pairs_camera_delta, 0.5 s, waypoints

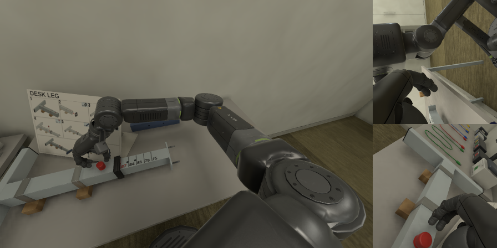R -320 134 480, -4 70 71, -96 18 -23, 39, tips 15 19 124, 24 74 125, 6 73 125, -10 41 63, -22 39 57. L -444 390 160, 14 -5 99, -98 -18 13, 81, tips 15 2 124, 23 -94 125, 6 -95 125, -10 -41 66, -22 -40 59. Base. Head -37 42. Camera 578, 3 -71 -70

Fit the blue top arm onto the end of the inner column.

R: position x=+60 y=-28 z=+21 rotation rx=-2.8 ry=+5.9 rz=+15.8 grip=-1 thumb thumb_x=+0 thumb_y=+0 thumb_z=+0 index index_x=+0 index_y=-1 index_z=+0 middle middle_x=+0 middle_y=+0 middle_z=+0 ring ring_x=+0 ring_y=-1 ring_z=+2 little little_x=+0 little_y=+0 little_z=+2 | L: position x=+0 y=+0 z=+0 grip=+1 thumb thumb_x=+0 thumb_y=+1 thumb_z=+0 index index_x=+0 index_y=-1 index_z=+0 middle middle_x=+0 middle_y=-1 middle_z=+0 ring ring_x=+0 ring_y=+0 ring_z=+0 little little_x=+0 little_y=+0 little_z=-1 | base forward=+0 left=+0 turn_left=+0.0
